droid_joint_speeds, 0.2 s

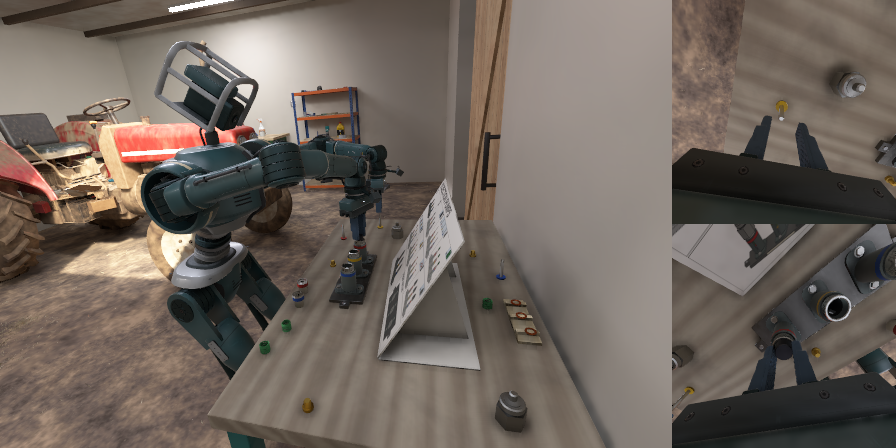R joints 105 5 -107 85 -73 76 -79, 444 41 103, 1 0 -100, -43 -90 -1, 23. L joints 95 63 -97 98 -88 86 -142, 466 344 87, 0 -1 -100, 7 -100 1, 35. Torso joints 376. Base. Camera 639 -868 495, -26 90 -35, 96 25 -9

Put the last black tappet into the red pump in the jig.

[-0.03, 0.00, -0.02, 0.00, -0.02, -0.03, 0.00, 0.83, 0.00, 0.00, 0.00, 0.00, 0.00, 0.00, 0.00, 0.68, 0.000, 0.000, 0.000, 0.00]
